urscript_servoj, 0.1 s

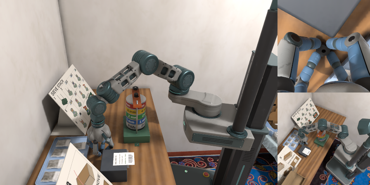R joints 13 -56 54 75 0 51 43, 571 291 820, 0 0 -100, 100 1 0, 24, tips 0 -21 156, 20 0 156, 0 22 157, -22 0 156. Torso joints 592. Base. Camera 264 956 1529, 16 -87 -47, -98 -19 2
servoj([0.2301, -0.9848, 0.9453, 1.3011, -0.0008, 0.8948, 0.7501])
rq_move(217)
set_thumb([0.000, -0.021, 0.156])
set_index([0.020, 0.000, 0.156])
set_middle([0.000, 0.022, 0.157])
set_ring([-0.022, 0.000, 0.156])
set_torso([0.592])
set_base([0.000, 0.000, 0.0000])

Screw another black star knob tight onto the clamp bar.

servoj([0.2303, -0.9852, 0.8938, 1.3075, -0.0008, 0.9397, 0.7329])
rq_move(240)
set_thumb([0.000, 0.001, 0.143])
set_index([-0.013, 0.000, 0.134])
set_middle([0.000, -0.013, 0.133])
set_ring([0.013, 0.000, 0.134])
